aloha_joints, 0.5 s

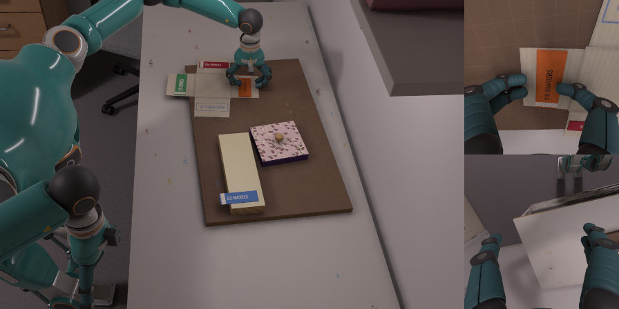R joints 61 122 -5 120 130 -100 -50, 336 -351 265, 0 0 -100, 0 100 0, 126, tips 0 -75 146, 12 74 147, -12 74 147. L joints 91 88 -71 81 -83 79 -159, 550 465 24, 4 0 -100, -99 -10 -4, 40, tips 0 29 129, 12 -28 131, -12 -28 131. Torso joints 380. Base. Camera 584 -793 1106, -4 66 -75, 99 10 4
[1.594, 1.529, -1.235, 1.416, -1.449, 1.371, -2.775, 0.32, 0.000, 0.029, 0.129, 0.012, -0.028, 0.131, -0.012, -0.028, 0.131, 1.064, 2.136, -0.094, 2.089, 2.267, -1.739, -0.878, 1.00, 0.000, -0.075, 0.146, 0.012, 0.074, 0.147, -0.012, 0.074, 0.147, 0.380, 0.000, 0.000, 0.000]

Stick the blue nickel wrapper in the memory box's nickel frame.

[1.736, 1.483, -1.210, 1.550, -1.457, 1.519, -2.277, 0.28, 0.000, 0.027, 0.129, 0.012, -0.026, 0.130, -0.012, -0.026, 0.130, 1.055, 2.128, -0.101, 2.095, 2.258, -1.731, -0.876, 1.00, 0.000, -0.075, 0.146, 0.012, 0.074, 0.147, -0.012, 0.074, 0.147, 0.384, 0.000, 0.000, 0.000]
